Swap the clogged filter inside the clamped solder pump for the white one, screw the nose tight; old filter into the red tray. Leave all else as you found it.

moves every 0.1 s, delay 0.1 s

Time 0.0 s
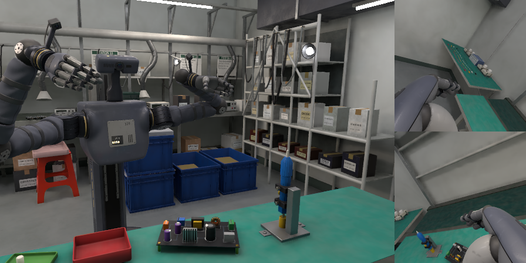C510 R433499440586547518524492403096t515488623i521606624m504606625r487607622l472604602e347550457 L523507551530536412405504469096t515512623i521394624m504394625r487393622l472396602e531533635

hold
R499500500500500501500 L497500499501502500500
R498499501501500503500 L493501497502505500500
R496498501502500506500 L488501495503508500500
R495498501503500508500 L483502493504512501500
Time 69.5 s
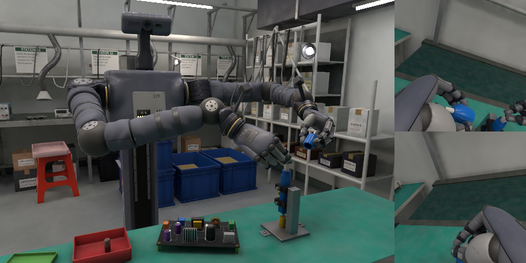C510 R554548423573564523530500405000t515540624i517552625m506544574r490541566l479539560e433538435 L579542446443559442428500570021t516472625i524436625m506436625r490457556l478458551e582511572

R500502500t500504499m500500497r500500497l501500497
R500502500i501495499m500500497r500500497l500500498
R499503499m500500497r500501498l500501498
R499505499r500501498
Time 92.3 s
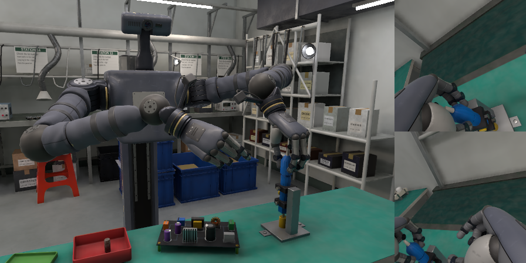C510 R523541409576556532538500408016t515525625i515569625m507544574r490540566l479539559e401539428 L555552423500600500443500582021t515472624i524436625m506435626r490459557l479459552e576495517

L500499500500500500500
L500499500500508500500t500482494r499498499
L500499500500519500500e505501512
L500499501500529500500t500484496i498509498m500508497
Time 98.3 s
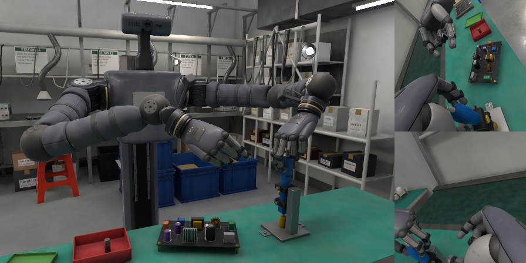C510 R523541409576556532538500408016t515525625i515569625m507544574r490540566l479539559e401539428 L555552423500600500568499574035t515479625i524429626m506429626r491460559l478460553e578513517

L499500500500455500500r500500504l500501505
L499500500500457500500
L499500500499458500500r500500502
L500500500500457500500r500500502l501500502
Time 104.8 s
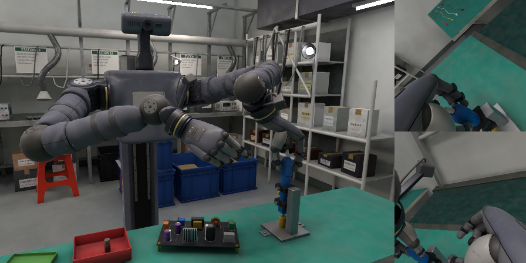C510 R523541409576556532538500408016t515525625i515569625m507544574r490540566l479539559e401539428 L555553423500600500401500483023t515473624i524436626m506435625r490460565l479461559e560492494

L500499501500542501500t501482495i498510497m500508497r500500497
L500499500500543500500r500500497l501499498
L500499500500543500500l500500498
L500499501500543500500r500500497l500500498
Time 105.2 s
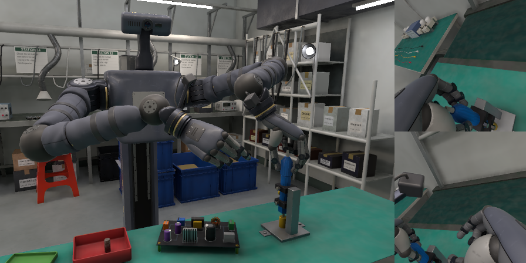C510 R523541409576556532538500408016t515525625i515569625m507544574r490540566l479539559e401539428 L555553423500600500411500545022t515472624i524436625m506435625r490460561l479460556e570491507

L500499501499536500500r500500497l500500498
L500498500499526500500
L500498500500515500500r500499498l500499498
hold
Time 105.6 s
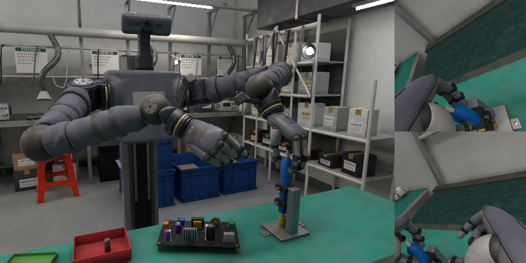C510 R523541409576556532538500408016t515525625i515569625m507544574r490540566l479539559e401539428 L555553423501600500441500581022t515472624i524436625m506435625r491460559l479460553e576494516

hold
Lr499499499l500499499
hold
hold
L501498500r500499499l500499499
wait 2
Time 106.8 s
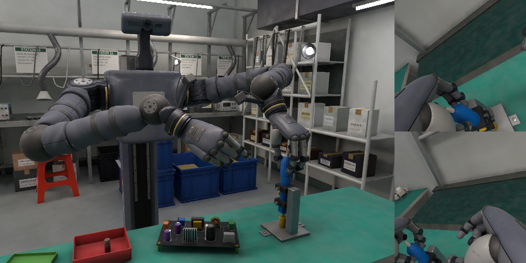C510 R523541409576556532538500408016t515525625i515569625m507544574r490540566l479539559e401539428 L555553423500600500454500589020t514471624i524437625m506436625r490457556l478458551e578495520

L501498500500538500500i497518493r500499499
L501498500500541500500
L501498500500540500500
L500498500499539500500
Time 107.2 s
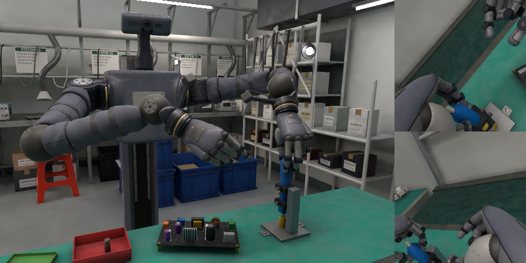C510 R523541409576556532538500408016t515525625i515569625m507544574r490540566l479539559e401539428 L555553423500600501509499600020t515471624i524437626m506436625r490457556l478458551e580501524

L500498500499541501500e500528491
L501498500500543501500
L501498500500545500500
L500498500499543500500t502477492i498512496m500511496
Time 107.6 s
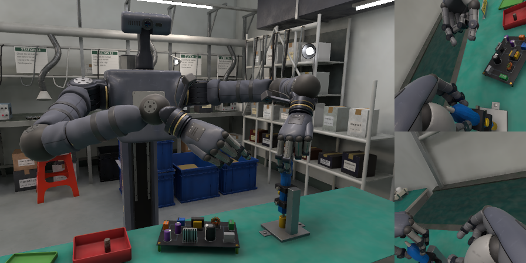C510 R523541409576556532538500408016t515525625i515569625m507544574r490540566l479539559e401539428 L555553423500600501565499576020t515471624i524436626m506436625r490457556l478458551e578510516

L500498499499535501500t500494499i500503499m500503499
L499498500500521501500t500501500i500499500m500499500
L499498500500499500500t499502500i500498500m500498500
L500499500500479500500t499503500i499497500m500497500
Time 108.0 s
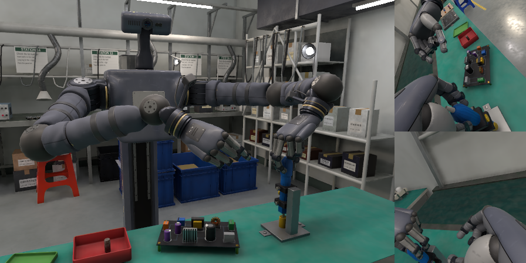C510 R523541409576556532538500408016t515525625i515569625m507544574r490540566l479539559e401539428 L555553423500600500590500544024t516473625i524435626m506434626r490457556l478458551e575512509

L500499501500463500500t499504500i499495500m500495500r500501501l500500501e515493531
L500500501500455500500t500506500i499494500m500495500r500502504l501502503e514485534
L499500501500456500500t500504500l501502506
L499500500500459500500r500502506l500501503
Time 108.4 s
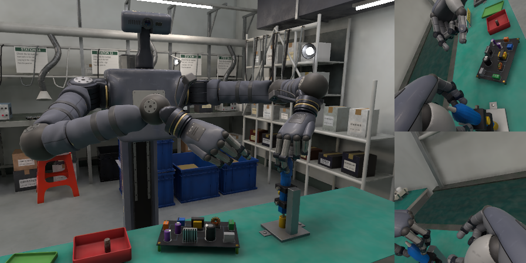C510 R523541409576556532538500408016t515525625i515569625m507544574r490540566l479539559e401539428 L556553423501600500553500585034t515478625i523429626m506429625r490458558l478459553e580507522

L499499499500460501500r500501504l501502503e501481509
L499500500500460501500t500499500r500500504l501502503
L499500500500459500500r500500503e498497495
L499500500500455500500l500500502e496505486
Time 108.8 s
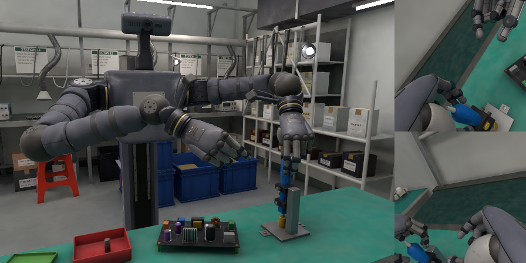C510 R523541409576556532538500408016t515525625i515569625m507544574r490540566l479539559e401539428 L555553423500600500487500599036t515479625i523428626m506428625r490459564l479462558e580502523

L501500499500450500500t500496500i500505500m500504500r500500502l500499502
L500500499500448500500t500494500i500506500m500505500
L499500500500449500500i501507500m500505500
L500500500500457500500t500495500i500507500m500505500e481494466
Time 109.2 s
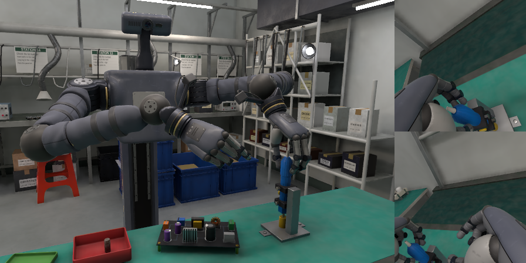C510 R523541409576556532538500408016t515525625i515569625m507544574r490540566l479539559e401539428 L555553423500600499429500570027t515474625i523432626m506432626r490459566l479461560e575501511

L500500500501469500500t501500500i500507500m500505500
L500500500501491500500t501495499i500504499m500503499
L500501500501511500500t503480494i499509496m500508496r500500498l500500498
L500501501501527500500t504468488i498514494m500513494r500500497
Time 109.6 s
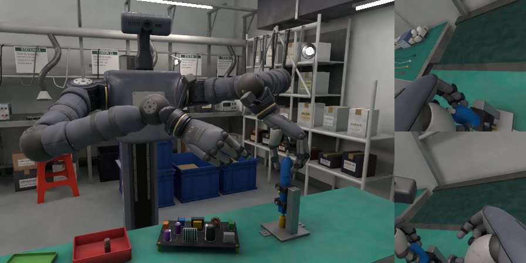C510 R523541409576556532538500408016t515525625i515569625m507544574r490540566l479539559e401539428 L555553423500600499411500545023t514474625i524436626m506435626r490459566l479461560e572500507

L500500501500538500500t504464485i497517494m499515493l501500497e516503529
L500500501500542500500i497517494m499516493r500500497
L500500501500542500500r500500497l501500497
L501500500500542500500i497518493
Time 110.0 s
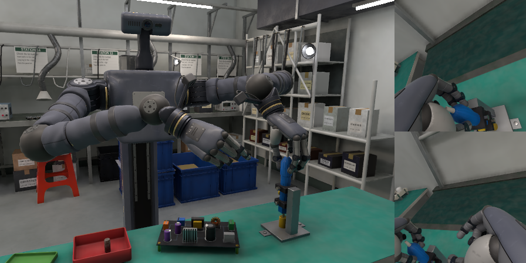C510 R523541409576556532538500408016t515525625i515569625m507544574r490540566l479539559e401539428 L555553423500600500448500586020t515471624i524436625m505436625r491459562l479461557e579503519

L501499500500542500500r499500497l500500498
L501499500499535501500l500500498e504505510
L500499500499525501500t499467485r500499497l500500498
L499499500499514500500t497466485m501513494l500499498
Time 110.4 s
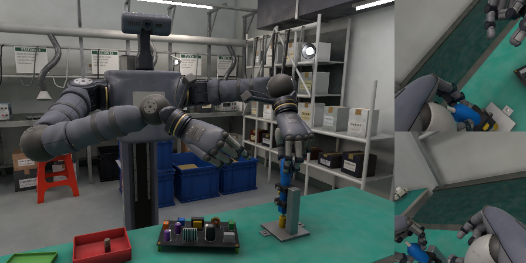C510 R523541409576556532538500408016t515525625i515569625m507544574r490540566l479539559e401539428 L556553423500600500501500600019t520471624i524436625m505438625r490460559l479460554e581505524

hold
Lt493467486i497520493r499499498l500499499
hold
hold
L497499500501503500500t491467485m500512494r500499499l500499499
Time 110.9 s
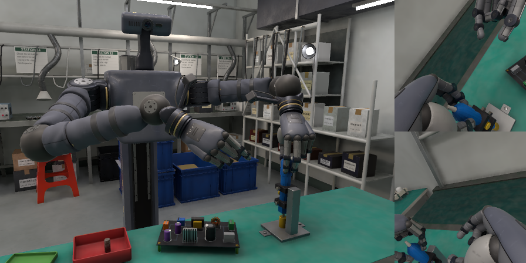C510 R524541409576556532538500408016t515525625i515569625m507544574r490540566l479539559e401539428 L556553423500600499509501600019t522471624i524435626m506438625r490458556l478459552e581506525

L497499500501505500500t495473490i498516495m500509496
L497499500500508500500t496489497i499506498m500504498
L497499500500511500500t500501500i500499500m500499500r500501500l500501501
L497499500500512501500t499502500i500498500m500498500
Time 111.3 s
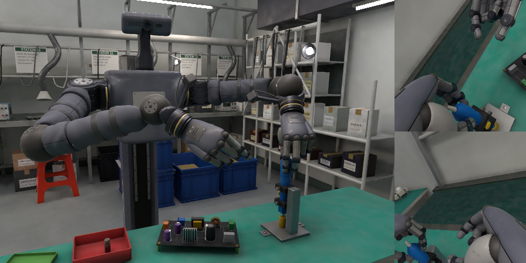C510 R524541409576556532538500408016t515525625i515569625m507544574r490540566l479539559e401539428 L556553423501600499517500599020t524471624i524435626m506438624r490457556l478458551e581507524

L497498500500512500500t498503500i500497500m500496500
L497492501500509499500t498504500i500496500m501495500
L498484501499504499500t495511500i500490500m501487500r500501504l501501502
L499471502495503498500t494511500i500490499m501486500r500501503l501502503
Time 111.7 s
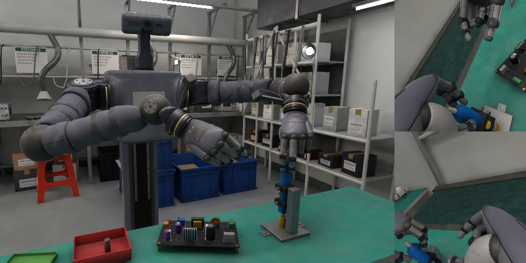C510 R523541409576556532538500408016t515525625i515569625m507544574r490540566l479539559e401539428 L555549423501600498531501595031t522477624i524429626m506432625r490459557l478460552e581507524

L498461505492504497500t494508500m500490500r500501507l501501505e502486511
L495465514489503495500i499497500
L492475522485501493500t498501500l501500503
L490482525484500493500r500500502l500500502
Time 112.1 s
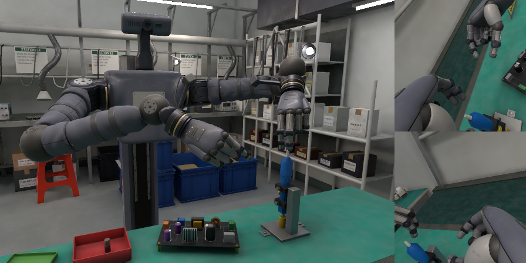C510 R523541409577556532538500408016t515525625i515569625m507544574r490540566l479539559e401539428 L553535428508598481536515592048t516485624i524422625m506422625r490460564l479461557e583503534

L490486524485500494500m500500501r500500502l500500502
L492491519488500495500r500500502
L494494512492500497500
L497497506
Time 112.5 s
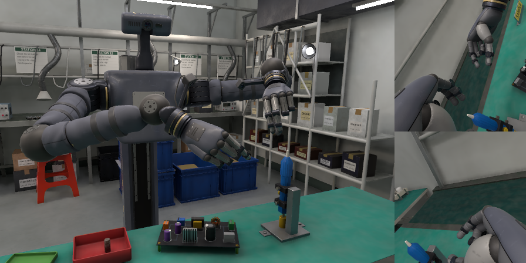C510 R523541409576556532538500408016t515525625i515569625m507544574r490540566l479539559e401539428 L550530435515592464537528589048t516485624i523422626m506422626r490460566l478461559e585505546

hold
L500500500
hold
hold
hold
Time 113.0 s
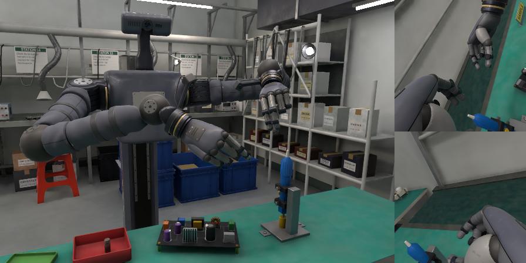C510 R523541409576556532538500408016t515525625i515569625m507544574r490540566l479539559e401539428 L550530436515592463537530588048t516485624i523422626m506422626r490460566l478461559e585505547

hold
L500501500
hold
hold
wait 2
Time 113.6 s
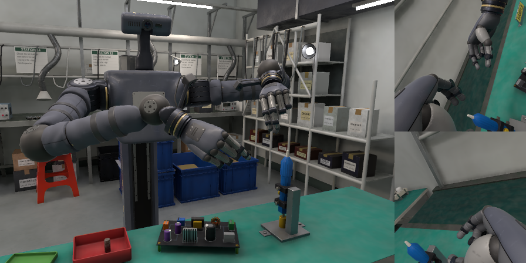C510 R523541409576556532538500408016t515525625i515569625m507544574r490540566l479539559e401539428 L550530436515592463537530588048t516485624i523422626m506422626r490460566l478461559e585505547

hold
hold
hold
hold
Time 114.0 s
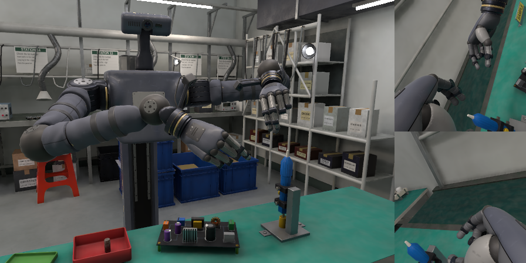C510 R523541409576556532538500408016t515525625i515569625m507544574r490540566l479539559e401539428 L550530436515592463537529588048t516485624i523422626m506422626r490460566l478461559e585505547

hold
hold
hold
hold
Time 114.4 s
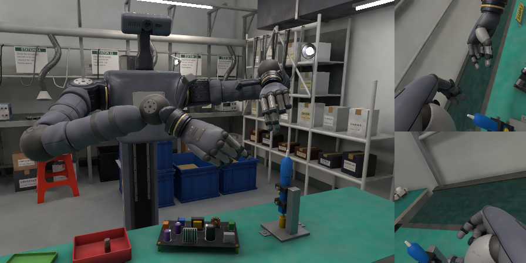C510 R523541409576556532538500408016t515525625i515569625m507544574r490540566l479539559e401539428 L550530436515592463537529588048t516485624i523422626m506422626r490460566l478461559e585505547

done
